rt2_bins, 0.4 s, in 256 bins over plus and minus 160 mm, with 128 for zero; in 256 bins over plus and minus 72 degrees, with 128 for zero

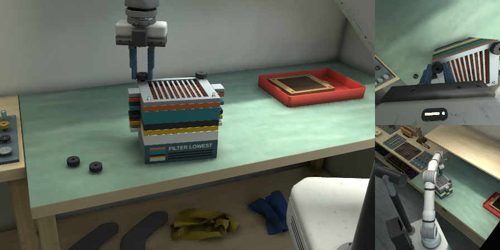R 382 535 975, -1 0 -100, -2 -100 0, 27. Camera -539 426 1302, 90 0 -45, 1 -100 3

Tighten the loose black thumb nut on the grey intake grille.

0 128 128 128 128 127 43 213
